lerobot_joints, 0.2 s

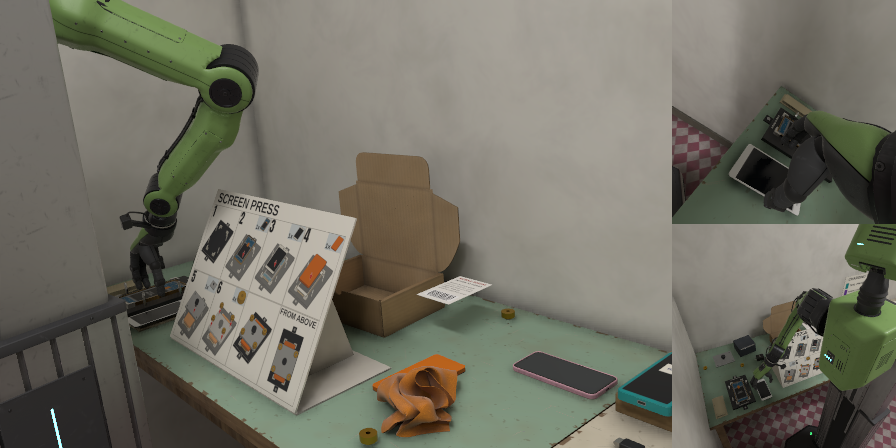R joints -53 47 107 -21 54, 194 -371 76, -5 4 -100, 99 -13 -5, 75, tips 15 2 124, 23 92 125, 6 92 125, -10 40 66. Torso joints 858. Base. Camera -1043 298 528, 69 -68 -26, -72 -69 -10
{"j1.pos": -53.5, "j2.pos": 47.0, "j3.pos": 107.0, "j4.pos": -21.0, "j5.pos": 54.1, "grip.pos": 78, "thumb_x.pos": 15.0, "thumb_y.pos": 2.2, "thumb_z.pos": 124.3, "index_x.pos": 23.5, "index_y.pos": 91.7, "index_z.pos": 125.1, "middle_x.pos": 6.3, "middle_y.pos": 91.8, "middle_z.pos": 125.5, "ring_x.pos": -10.0, "ring_y.pos": 40.3, "ring_z.pos": 66.3, "t1.pos": 858.0, "forward.pos": 0.0, "left.pos": 0.0, "turn_left.pos": 0.0}

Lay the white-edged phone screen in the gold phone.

{"j1.pos": -49.0, "j2.pos": 39.7, "j3.pos": 99.7, "j4.pos": -15.5, "j5.pos": 46.2, "grip.pos": 78, "thumb_x.pos": 14.9, "thumb_y.pos": 2.4, "thumb_z.pos": 124.3, "index_x.pos": 23.3, "index_y.pos": 91.7, "index_z.pos": 125.1, "middle_x.pos": 6.3, "middle_y.pos": 91.6, "middle_z.pos": 125.4, "ring_x.pos": -10.0, "ring_y.pos": 40.3, "ring_z.pos": 66.4, "t1.pos": 858.0, "forward.pos": 0.0, "left.pos": 0.0, "turn_left.pos": 0.0}
